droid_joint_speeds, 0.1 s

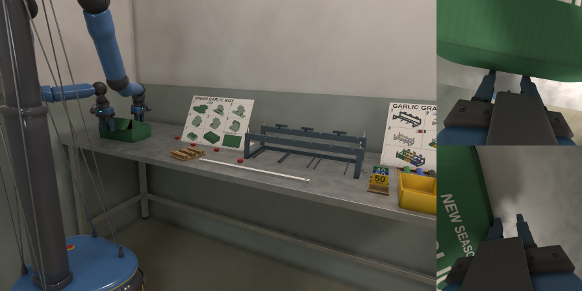R joints -24 23 61 7 -69 -70, 575 28 68, 20 21 -96, 98 1 21, 30. L joints -36 -12 107 -6 -88 36, 343 49 76, 16 0 -99, 0 -100 0, 50. Torso joints 821. Base. Camera -817 -1174 435, 87 41 -27, 43 -90 1

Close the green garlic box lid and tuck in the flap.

[0.00, -0.01, 0.02, 0.00, -0.01, 0.00, 0.68, 0.17, 0.19, -0.02, 0.09, -0.27, -0.16, 0.47, 0.000, 0.000, 0.000, 0.00]
